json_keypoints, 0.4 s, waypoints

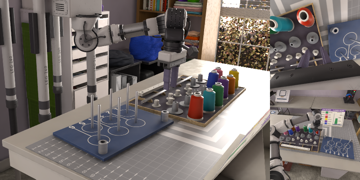R 735 -104 106, -1 0 -100, 0 -100 0, 35. Base. Camera 1244 -1022 436, -55 77 -32, 81 59 4
{"arm": {"points": [735.5, -103.3, 226.1, 734.9, -75.8, 106.0, 734.8, -131.3, 106.1]}, "base": [0.0, 0.0, 0.000]}

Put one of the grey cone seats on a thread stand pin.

{"arm": {"points": [759.7, -95.5, 196.2, 759.8, -68.0, 76.1, 759.7, -123.5, 76.2]}, "base": [-0.3, 0.0, 0.000]}
